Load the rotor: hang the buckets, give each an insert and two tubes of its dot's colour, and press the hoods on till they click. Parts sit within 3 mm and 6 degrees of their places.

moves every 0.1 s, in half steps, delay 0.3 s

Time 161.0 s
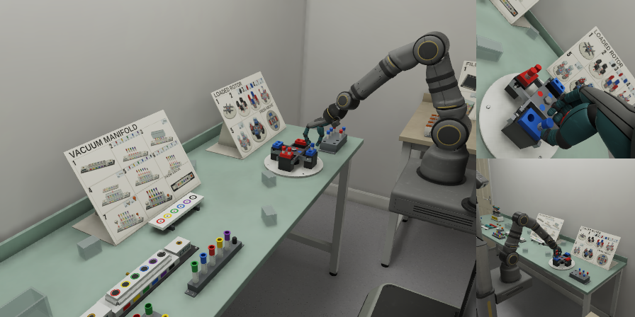C526 R568657602497600505415495552021t512523604i520556605m505557605e642561554

R567494636
R571502645496500499500
R573512647496500499500e497532577
R573522645496500499500
R565538631496500499500
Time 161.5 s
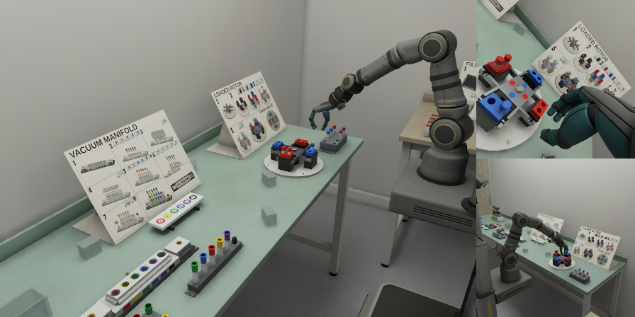C526 R577648620499600504415497552021t512523604i520556605m505557605e647561559

R556554609
R538566577498500500500
R522576545
R510572522
R502564509
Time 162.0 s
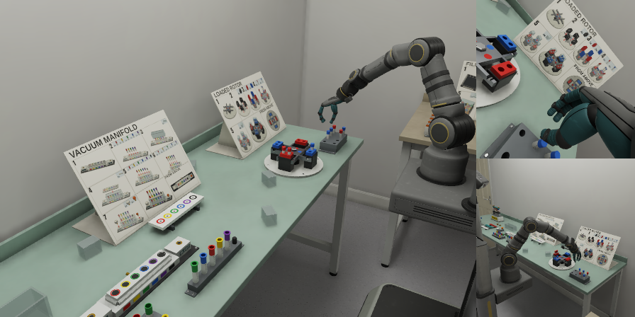C526 R591653647499600500415499552021t512523604i520556605m505557605e647569575

R502548502
R500534500
R500520500
hold
hold
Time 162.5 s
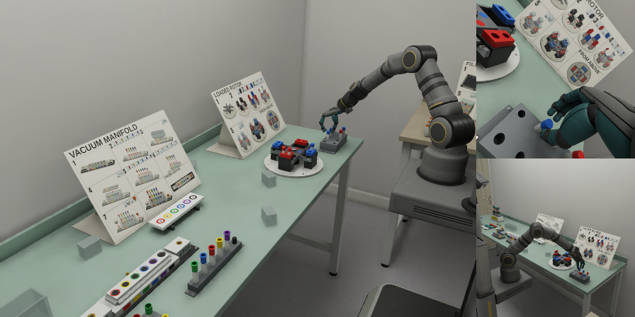C526 R593667653499600500415499552021t512523604i520556605m505557605e647577585

hold
hold
hold
hold
hold
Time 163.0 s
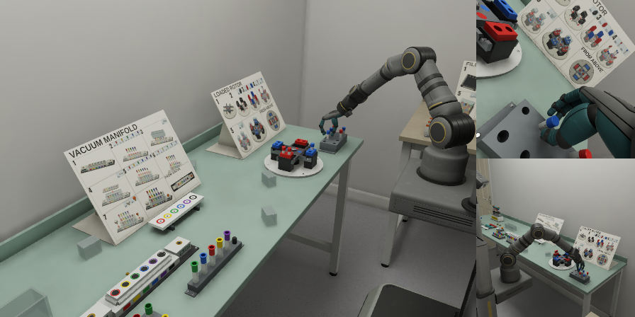C526 R593670653499600500415499552021t512523604i520556605m505557605e647578586

hold
R500500500
Rt500501500m500499500
Rt500505500i500496500m500495500
hold
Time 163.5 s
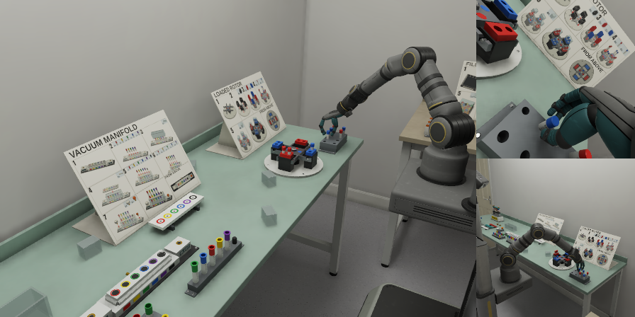C526 R593670653499600500415499552021t512523604i520556605m505557605e647578586

Rt500504500i500496500m500495500
Rt500504500i500495500m500495500
Rt500504500m500495500
Rt500504500i500495500m500495500
Rt500499500i499500500m500494500
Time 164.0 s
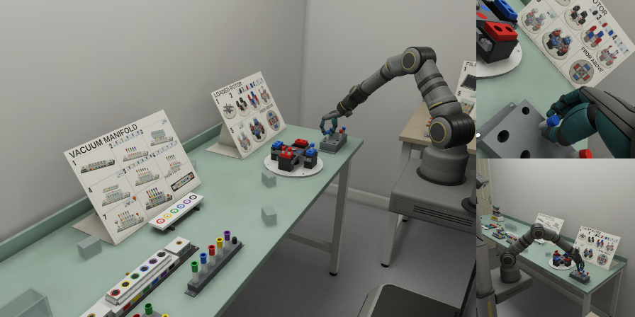C526 R593670653499600500415499552013t512527604i520552605m505552605e647578586

Rm500494500
Rt501505499i499497499m500499499
Rt501508498m500500498
R500488500m500501499
R500474500
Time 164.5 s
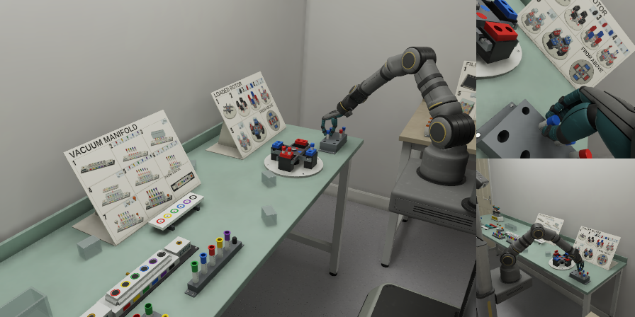C526 R593670653499600500415499552008t512528605i520549606m505546606e647578586

R498442498t500505499i499496499
R497410493m500499499
R486382477
R475368452
R457374418
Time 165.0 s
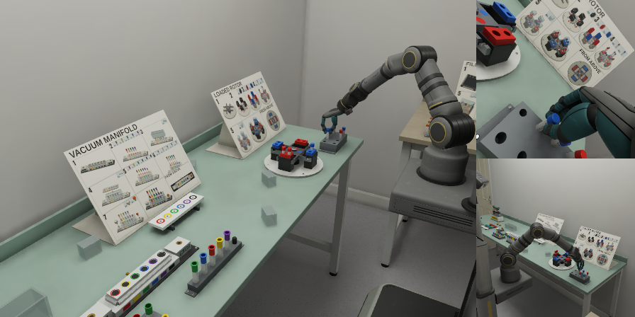C526 R593666653499600500415499552005t512530604i520550606m505546605e647576584

R441394386i499495499
R429426363t502506498
R424458352498500498500i499495498m500498500
R422482348
R420496347
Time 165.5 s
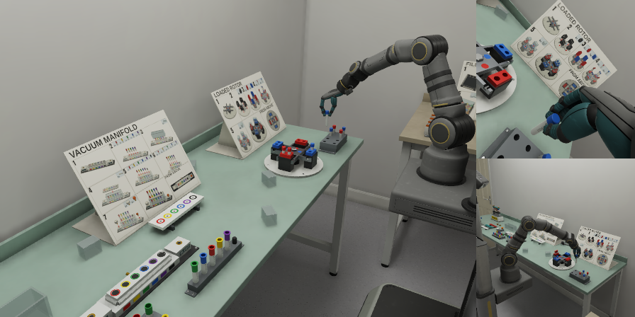C526 R588642642499600501415499552005t512530605i520549606m505546605e647565568

R425506356
R432516370m500499499
R449534400
R465556432
R479562463
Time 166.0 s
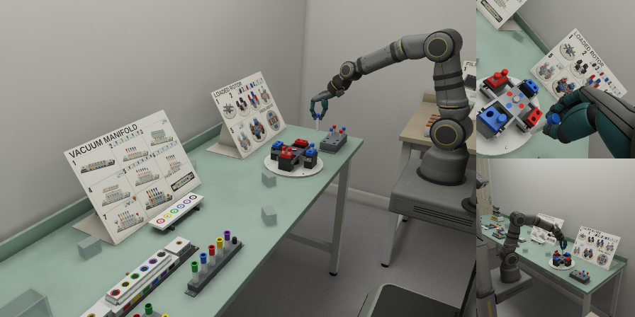C526 R572637612500600500415500552005t513530604i520549605m505545605e649559553

R491554484t501504499m501500500
R497536495
hold
Ri499496499m499500500
hold
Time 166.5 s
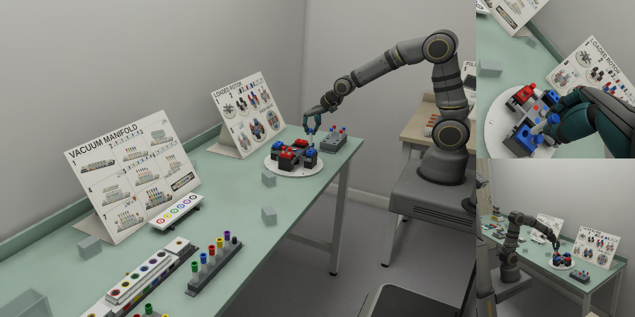C526 R564647597500600500415500552005t513530604i520549605m505546605e646560551

hold
hold
hold
hold
R502502500499498506500
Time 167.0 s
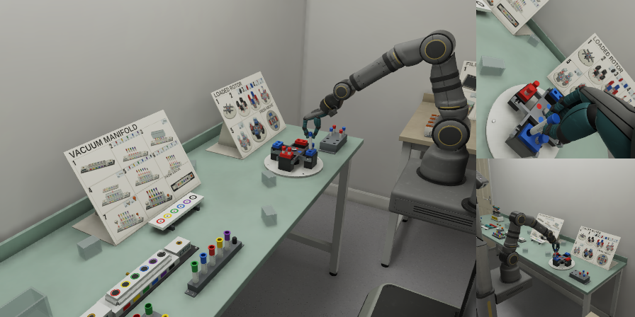C526 R564649597500600500415500552005t513530604i520549606m505546605e645560551

R506506501500498512500
R508514502499500514500
R505522503
R504530501499500506500
R502534500
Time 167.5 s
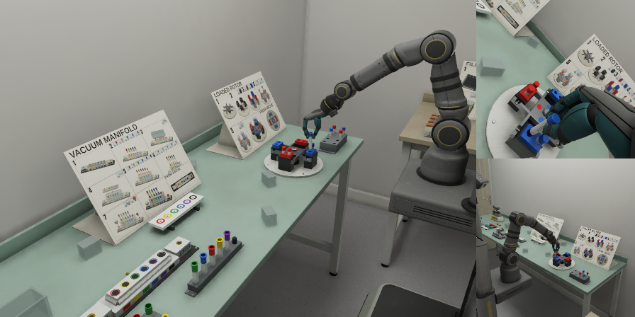C526 R565650597498600500414498551005t513530604i520549606m505546605e645560552

R502536500500500502500
R500536502
R500536502
R500534502
R500528500
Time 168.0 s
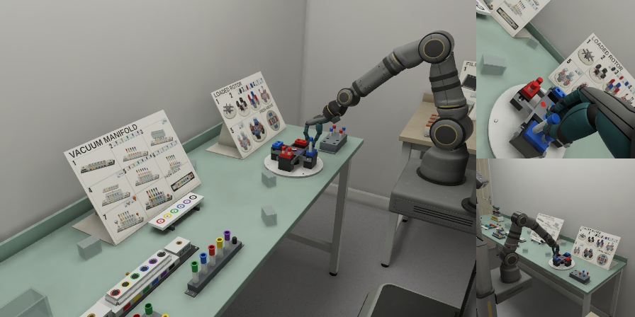C526 R565655597493600499415494552005t513530604i520549606m505546605e645561555

R500520500
hold
hold
hold
hold
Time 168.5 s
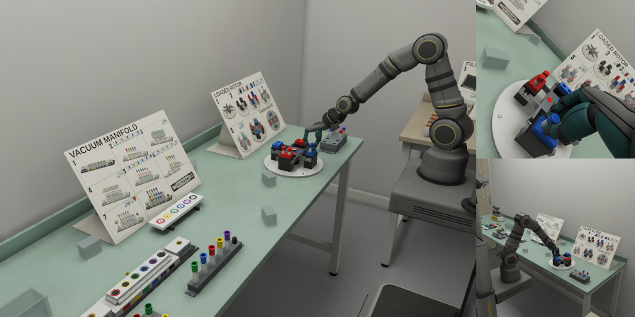C526 R565662597493600499415494552005t513530604i520549606m505546605e643563559

Rt500502499i500498499
Rt501500500i500499500
Rt500499500i500501500m500501500
Rt500498500i500502500m500502500
Rt500498500i500503500m500503500
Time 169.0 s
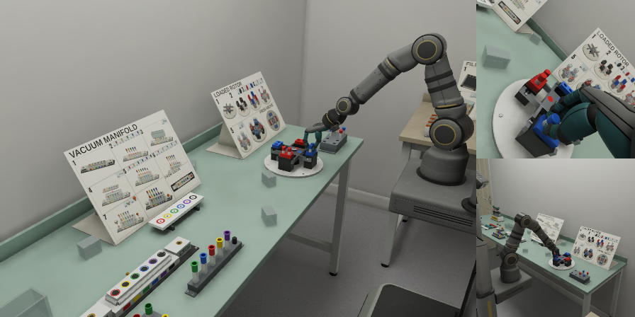C526 R565662597493600499415494552006t512530604i520549606m505546605e642563559

Rt500497500i500503500m500504500
Rt500494500i500506500m500509500
Ri500504500
hold
hold
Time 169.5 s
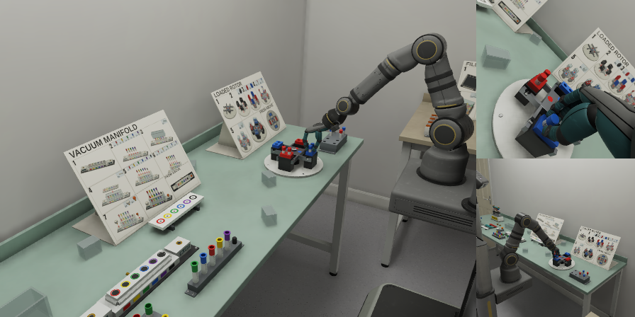C526 R565662597493600499415494552012t512527605i520553606m505549605e642563559

hold
hold
hold
hold
R500492502
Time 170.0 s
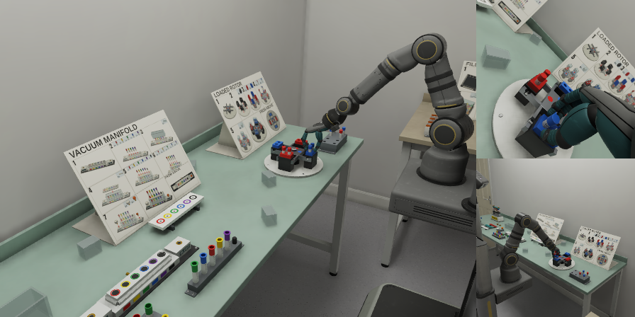C526 R565662597493600499415494552022t512522604i520557606m505557605e642563559

R500476500
R503452507
R509428516500502500500
R520422541500504498500
R538438573500508498500
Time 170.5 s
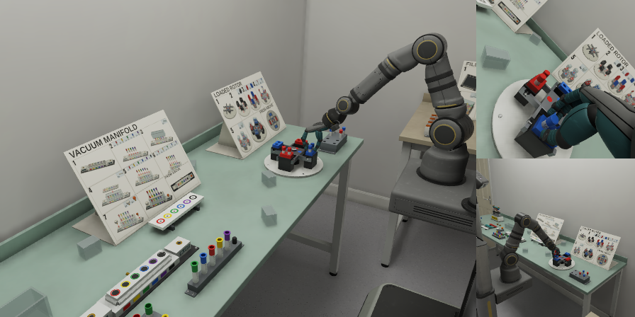C526 R565661597493600499415494552022t512522604i520557606m505557605e643563559

R554462607501512496500
R569484634499516496500
R576494650499518494500
R580500659499520494500
R582504661501520494500
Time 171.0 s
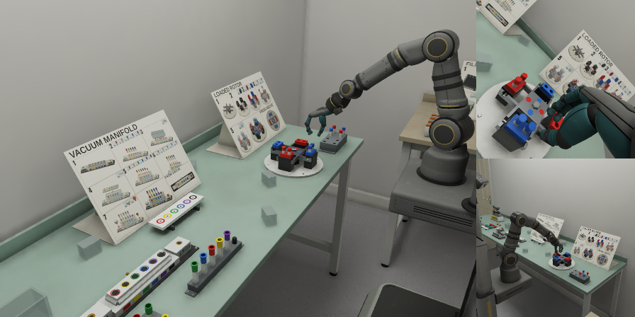C526 R570649607493600500417495555022t512522604i520557606m505557605e649560556

R584510662501520496500
R581522655501518496500
R574538641501516496500
R560558616501514496500
R543578582500510498500
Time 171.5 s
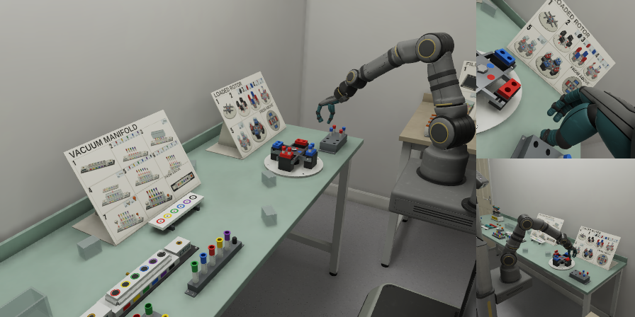C526 R586648638497600500424498565022t512522604i520557606m505557605e650564568

R523584547500506498500
R510582522
R503566507
R502548500
R500528500
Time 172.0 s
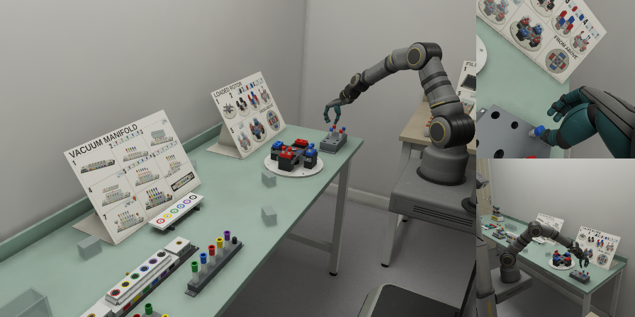C526 R598660660500600500431500572022t512522604i520557606m505557605e650575583

hold
hold
hold
R500500500
hold
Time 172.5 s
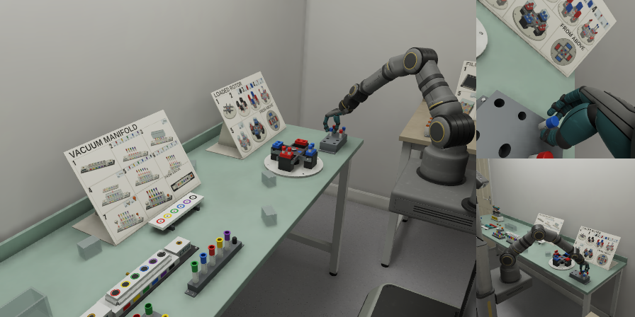C526 R598670661500600500431500572022t512522604i520557606m505557605e650579588

hold
hold
hold
hold
hold
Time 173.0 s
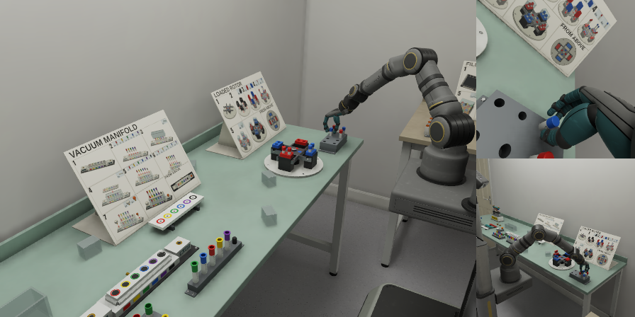C526 R598670661500600500431500572022t512522604i520557606m505557605e650579588

Rt500504500i500495499m500497500
Rt500505500i500493499m500495500
Rt500505500i500494500
Rt500505500i500495500m500495500
Rt500504500i500495500m500495500
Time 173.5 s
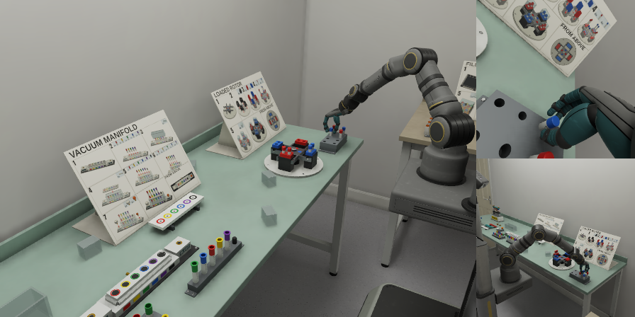C526 R598670661500600500431500572021t512523604i520555606m505556605e650579588

Rt500505500i500494500m500495500
Rt501500500i499500500m500495500
Rm500495500
Rt501505499i499496499m500499499
Rt500509498i499494499
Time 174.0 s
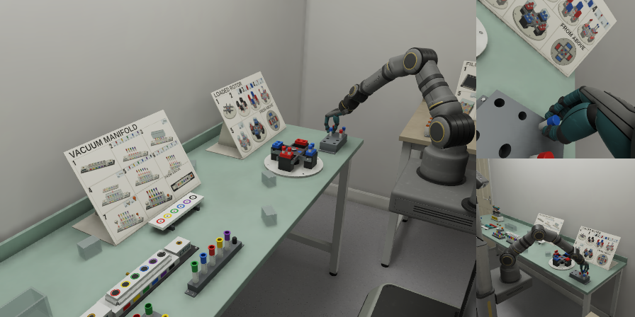C526 R598670661500600500431500572008t512528605i521548606m505548605e650579588

R500496500t499508498
R500482500t500506498m500499499
R500462500m500498499e492482480
R496426497
R487396491
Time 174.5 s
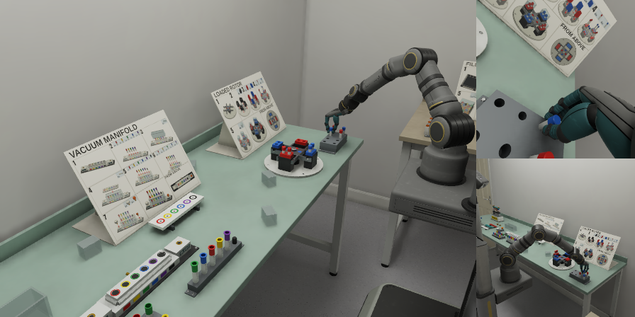C526 R598670661500600500431500572006t512530605i520547606m505548605e650579588

R466376477500496500500
R439376459500492500500
R406398438500488500500
R379428421500486500500t501506498
R363462411500484500500
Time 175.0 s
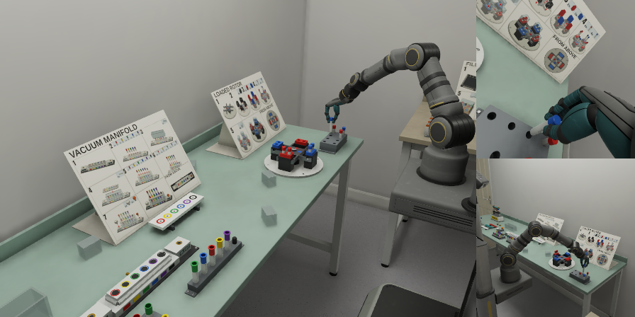C526 R597655660500600500431500572005t512529605i520547606m505547605e648573581

R354482405500482500500m500498499
R352494405500482500500
R352498403500482500500
R356500404500482502500t501507498
R362508407500482502500i499495498
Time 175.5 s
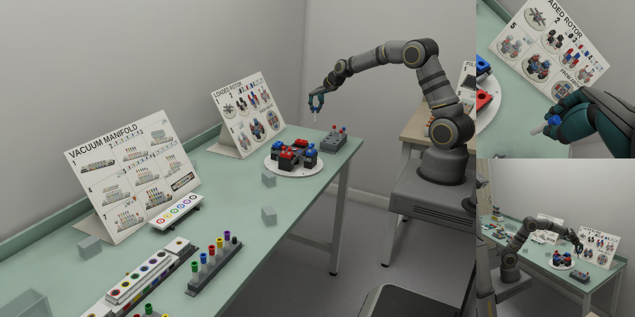C526 R574641645500600500424500565005t512529604i520547606m505547605e640569571

R381524421500486502500
R406538438500488500500
R440544462
R469540480
R489526494
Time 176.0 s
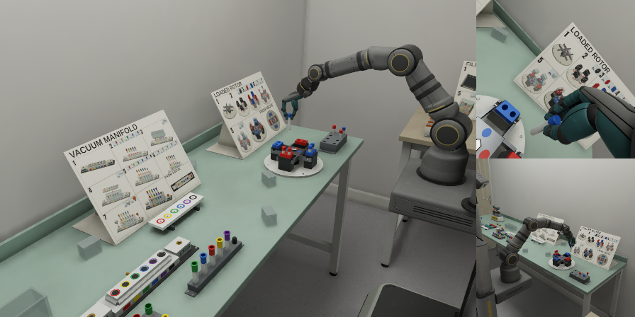C526 R545642626500600500416500555005t512529604i520547606m505547605e628574567

R498512500
R500504500500500502500
hold
hold
hold
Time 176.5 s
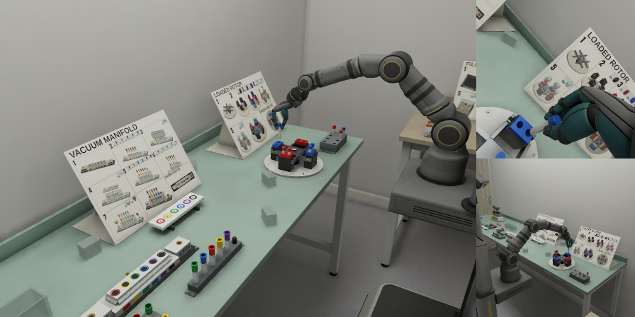C526 R537649621500600500415500552005t511529604i520546606m505547605e622578567

hold
hold
hold
hold
R502502500502500502500
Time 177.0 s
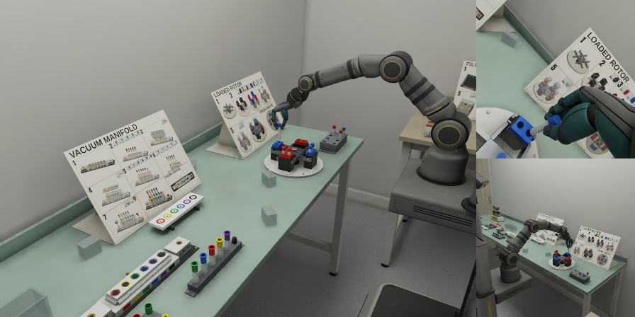C526 R537649621499600500415499552005t511529604i520546606m505547605e622578567

R502508498505500507500
R504516499
R502522498
R502530500502500502500
R500534500
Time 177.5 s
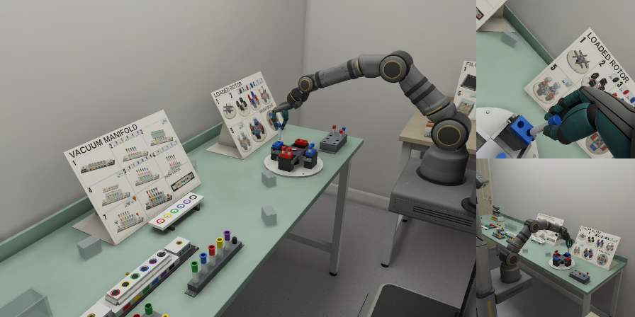C526 R537650621498600501415498552005t511529604i520546606m505547605e623578567

R502536500
R500536500
R500536500
R500534500
R500526500
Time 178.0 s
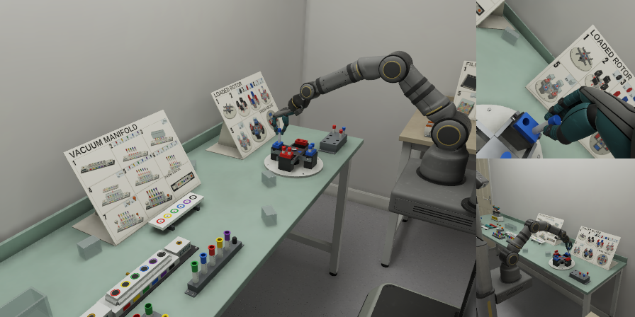C526 R537656621496600502415495552005t511529604i520546606m505547605e622579568

R502518502
hold
R502504502
R500502500
hold
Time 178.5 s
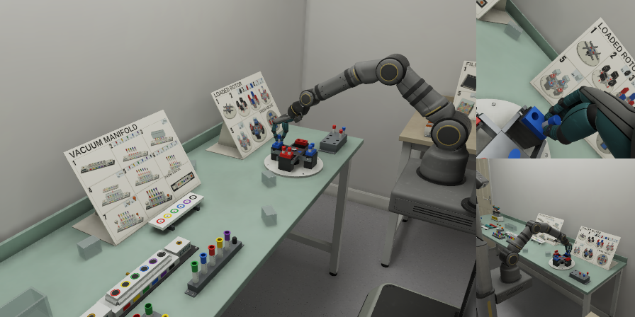C526 R537662621496600502415495552005t511529604i520546606m505547605e621581569

hold
hold
Rt501503499i500498499
Rt501500500i500499500m500499500
Rt500499500i500501500m500501500
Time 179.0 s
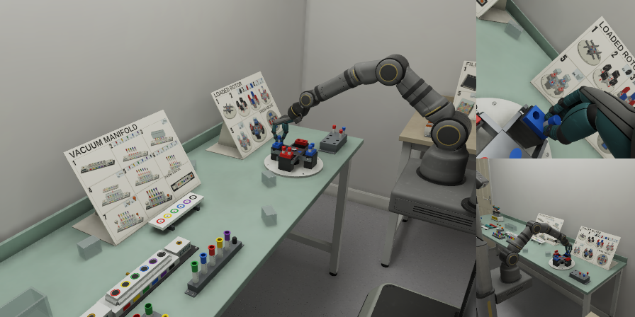C526 R537663621496600502415495552005t511529604i520546606m505547605e621581569

Rt500499500i499502500m500502500
Rt500498500i499502500m500503500
Rt500497500i500503500m500504500
Rt500493500i500509500m500507500
Rt501496500m500506500
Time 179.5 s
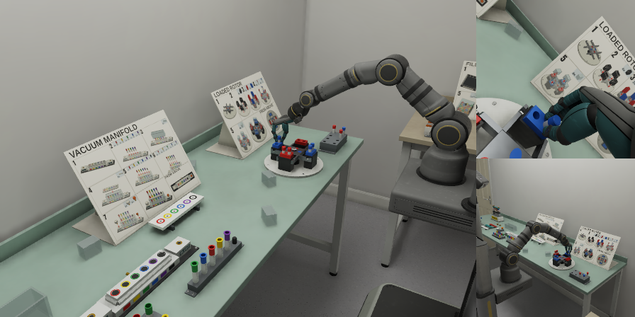C526 R537663621496600503415495552008t512528604i521548606m505548605e621581569

Ri500505499
hold
hold
hold
hold
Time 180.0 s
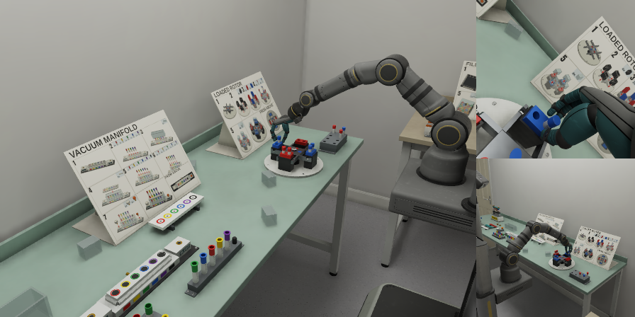C526 R537663621496600503415495552021t512522604i520557606m505556605e621581569

R502498500
R502490500
R500474500
R505452505
R515426509
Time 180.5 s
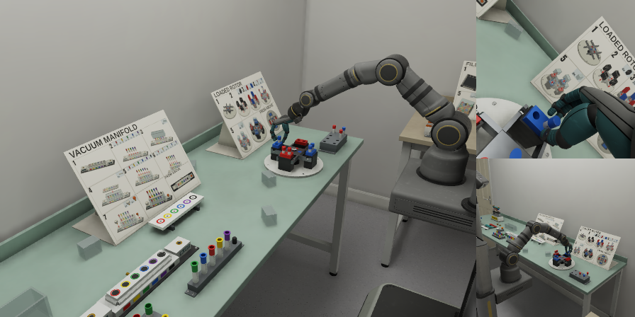C526 R537663621496600502415495552022t512522604i520557605m505556605e621581569

R540422522
R571438541
R606464562498500498500
R631484577
R646494584
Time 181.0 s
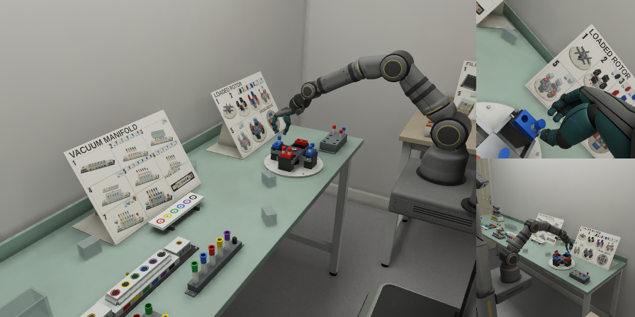C526 R539653622496600503415495552022t512522604i520557605m505556605e624577568

R654498588498500498500
R656498588
R656500588496500497500
R658504589496500497500
R658508589
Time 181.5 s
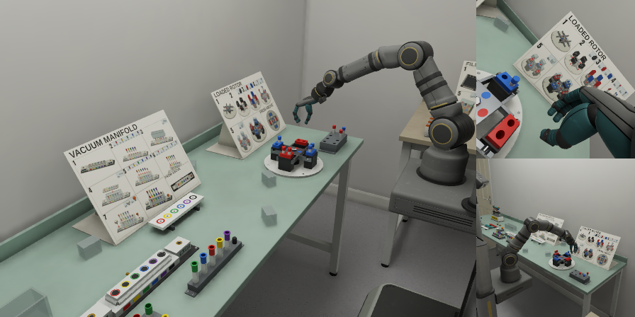C526 R564648636497600502415496552022t512522604i520557605m505556605e640571574

R652520586499500496500
R639538579
R611558565
R580576547
R547584528
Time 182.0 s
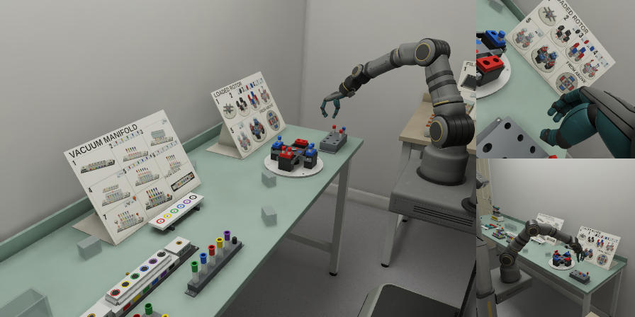C526 R596649654498600501415498552022t512522604i520557605m505556605e656571581

R522580513
R507566505
R500548500
R498530500
hold
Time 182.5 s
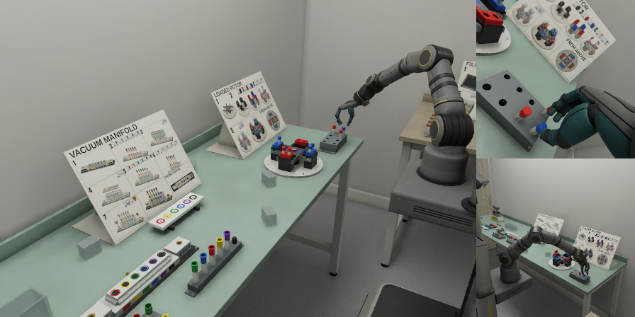C526 R613664664499600500415499552022t512522604i520557605m505556605e663579589

hold
hold
hold
Rt500505500i500496500m500496500
hold
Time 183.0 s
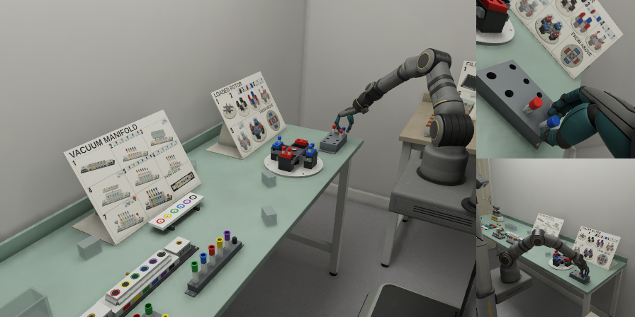C526 R613670664499600500415499552022t512522604i520557605m505556605e663582592

Rt500505500i500496500m500495500
Rt500505500i500496500m500495500
Rt500504500i500496500m500495500
R500500500t500505500i500496500m500495500
Rt500499500i500495500m500495500
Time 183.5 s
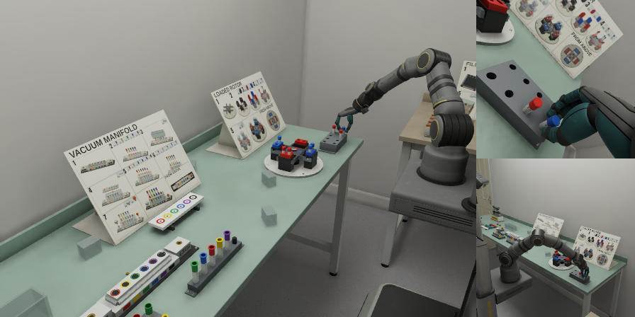C526 R613670664499600500415499552013t513527605i520553605m505552605e663582592

Ri499500500m500495500
Rt500504499i499499499m500499499
Rt501510498i499498499m500499499
Rt501509498m500500499
Rt500506498
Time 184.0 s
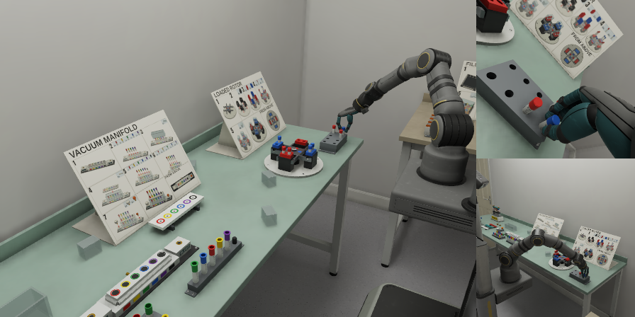C526 R613670664499600500415499552007t513527605i520548606m505546606e663582592

R500492500m500498499
R500476500
R498448500
R495416497
R480386490
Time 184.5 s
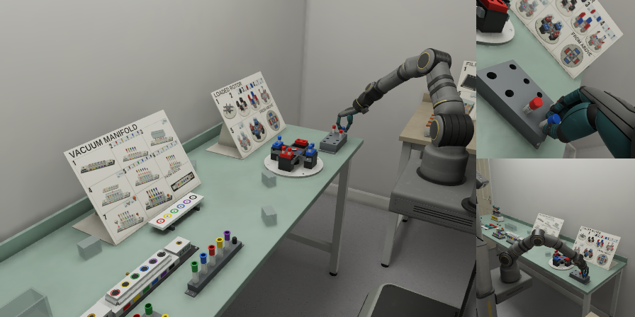C526 R613670664499600500415499552006t513530605i520550605m505547605e663582592

R458368475
R425370456498500500500
R394388436
R371420421
R356452412
